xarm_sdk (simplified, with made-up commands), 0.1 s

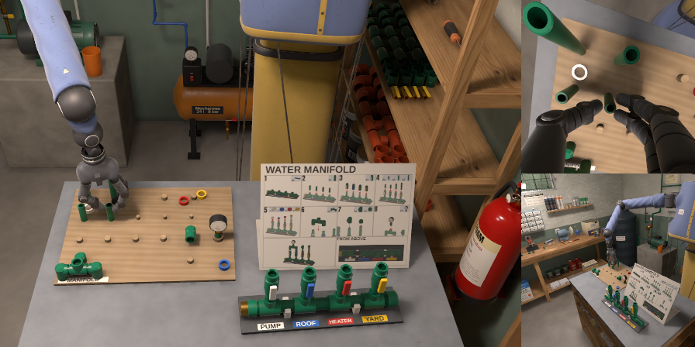R 635 -519 893, -2 5 -100, -34 94 5, 19, tips 0 -21 176, 15 21 177, -15 21 177. Base. Camera 1747 -44 2092, -73 -3 -68, -8 100 5
arm.set_servo_cartesian([635.3, -519.3, 892.7, 176.9, 0.0, -160.4])
arm.set_gripper_position(106)
arm.move_thumb(0.0, -20.6, 175.6)
arm.move_index(15.2, 21.2, 177.4)
arm.move_middle(-15.2, 20.7, 177.4)
base.move(0.0, 0.0, 0.0)

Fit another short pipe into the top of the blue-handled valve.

arm.set_servo_cartesian([636.0, -518.9, 886.0, 177.0, 0.1, -160.4])
arm.set_gripper_position(137)
arm.move_thumb(0.0, -24.2, 176.6)
arm.move_index(15.2, 23.3, 178.2)
arm.move_middle(-15.2, 22.9, 178.5)
base.move(0.0, 0.1, 0.0)
